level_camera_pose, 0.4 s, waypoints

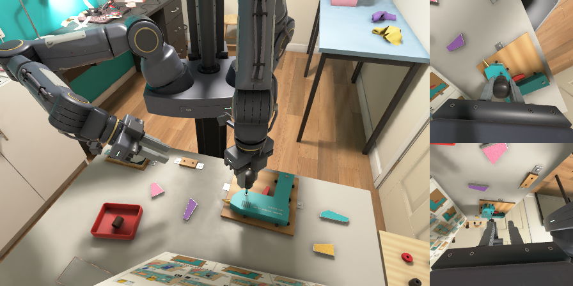R -142 453 430, 78 62 4, -5 0 100, 30. L 71 507 386, 3 100 -3, 83 -1 56, 31. Base. Camera 616, -2 70 72, 100 2 0
R465613358578562504495500600030 L518627346503600497583499556031 B500500500

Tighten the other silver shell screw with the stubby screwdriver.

L518627346499600497592499461000
